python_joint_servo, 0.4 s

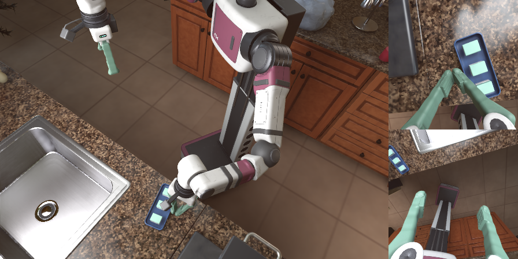R joints 113 6 7 -156 115 -158, 527 16 383, 0 0 -100, 0 -100 0, 100. L joints 21 49 81 -140 87 36, 488 420 53, 30 15 -94, 60 -80 7, 0. Torso joints 850. Camera 576 651 903, -27 -48 -83, -90 43 4
right.servo_j([1.980, 0.100, 0.118, -2.729, 1.999, -2.765])
right.gripper.move(0.100)
left.servo_j([0.370, 0.863, 1.419, -2.441, 1.516, 0.635])
left.gripper.move(0.000)
torso.move(0.850)

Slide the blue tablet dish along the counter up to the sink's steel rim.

right.servo_j([1.977, 0.100, 0.125, -2.729, 2.002, -2.764])
left.servo_j([0.366, 0.843, 1.394, -2.463, 1.492, 0.630])
